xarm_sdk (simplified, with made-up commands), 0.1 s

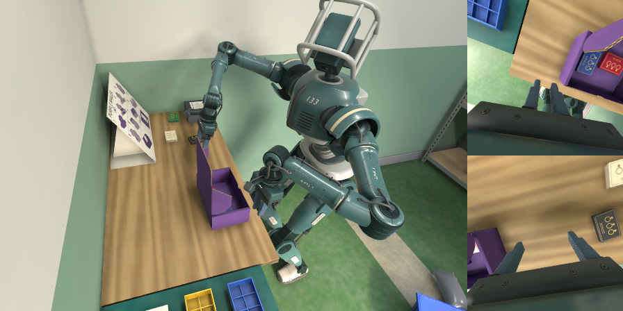R 480 -147 103, 22 1 -98, -1 -100 -1, 87. L 388 284 138, 14 2 -99, 14 -99 0, 21. Base. Camera 685 801 832, -28 -73 -63, -95 31 6
right.set_servo_cartesian([480.1, -147.2, 103.0, -179.3, -12.8, -0.8])
right.set_gripper_position(675)
left.set_servo_cartesian([387.8, 284.4, 137.9, 179.8, -8.3, 7.9])
left.set_gripper_position(159)
base.move(0.0, 0.0, 0.0)

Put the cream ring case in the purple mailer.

right.set_servo_cartesian([502.1, -196.1, 100.0, -179.7, -13.7, -1.2])
left.set_servo_cartesian([387.7, 284.6, 137.7, 179.8, -8.3, 7.9])
